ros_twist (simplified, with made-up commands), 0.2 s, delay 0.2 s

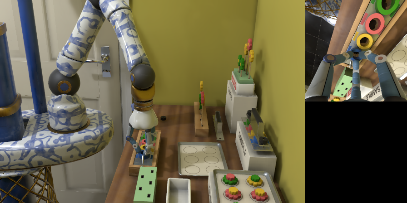R 308 -244 63, 0 1 -100, 94 -34 0, 17, tips 0 -17 146, 14 8 146, -14 8 146. Base. Camera 155 -1160 608, 18 91 -38, 98 -20 0

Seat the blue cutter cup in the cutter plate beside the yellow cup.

twist: {linear: {x: 0.000, y: 0.000, z: 0.000}, angular: {x: 0.00, y: 0.00, z: 0.00}}
gripper: {position: 0.021}
thumb: {thumb_x: 0.000, thumb_y: 0.000, thumb_z: 0.000}
index: {index_x: 0.001, index_y: 0.000, index_z: 0.005}
middle: {middle_x: 0.000, middle_y: 0.000, middle_z: 0.000}
cmd_vel: {linear: {x: 0.000, y: 0.000}, angular: {z: 0.00}}
